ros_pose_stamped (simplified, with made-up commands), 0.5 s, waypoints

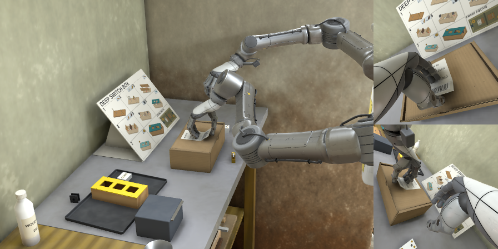R 747 -316 1068, 13 22 -97, 62 74 25, 40, tips 14 23 134, 25 79 135, 7 78 135, -12 79 131. L 723 -126 994, -5 -6 -100, -92 -38 7, 40, tips 14 -22 134, 25 -78 135, 6 -79 135, -11 -81 131. Base. Camera 34 1345 1803, 42 -80 -43, -90 -44 -4
right_pose: {position: {x: 0.7470, y: -0.3159, z: 1.0678}, orientation: {x: 0.335, y: 0.933, z: 0.127, w: 0.026}}
right_gripper: {position: 0.0395}
right_thumb: {thumb_x: 0.0140, thumb_y: 0.0227, thumb_z: 0.1339}
right_index: {index_x: 0.0249, index_y: 0.0785, index_z: 0.1351}
right_middle: {middle_x: 0.0066, middle_y: 0.0784, middle_z: 0.1354}
right_ring: {ring_x: -0.0116, ring_y: 0.0794, ring_z: 0.1312}
left_pose: {position: {x: 0.7229, y: -0.1259, z: 0.9939}, orientation: {x: 0.832, y: -0.553, z: -0.004, w: 0.037}}
left_gripper: {position: 0.0399}
left_thumb: {thumb_x: 0.0139, thumb_y: -0.0223, thumb_z: 0.1344}
left_index: {index_x: 0.0248, index_y: -0.0780, index_z: 0.1353}
left_middle: {middle_x: 0.0063, middle_y: -0.0788, middle_z: 0.1349}
left_ring: {ring_x: -0.0113, ring_y: -0.0811, ring_z: 0.1312}
base: {forward: 0.0000, left: 0.0000, turn_left: 0.000}

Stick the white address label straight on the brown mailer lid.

right_pose: {position: {x: 0.7472, y: -0.3160, z: 1.0676}, orientation: {x: 0.335, y: 0.933, z: 0.126, w: 0.026}}
right_gripper: {position: 0.0399}
right_thumb: {thumb_x: 0.0142, thumb_y: 0.0227, thumb_z: 0.1339}
right_index: {index_x: 0.0249, index_y: 0.0790, index_z: 0.1348}
right_middle: {middle_x: 0.0066, middle_y: 0.0788, middle_z: 0.1356}
right_ring: {ring_x: -0.0108, ring_y: 0.0789, ring_z: 0.1312}
left_pose: {position: {x: 0.7218, y: -0.1260, z: 0.9915}, orientation: {x: 0.832, y: -0.553, z: -0.005, w: 0.037}}
left_gripper: {position: 0.0527}
left_thumb: {thumb_x: 0.0131, thumb_y: -0.0166, thumb_z: 0.1341}
left_index: {index_x: 0.0246, index_y: -0.0880, index_z: 0.1354}
left_middle: {middle_x: 0.0063, middle_y: -0.0884, middle_z: 0.1356}
left_ring: {ring_x: -0.0113, ring_y: -0.0860, ring_z: 0.1312}
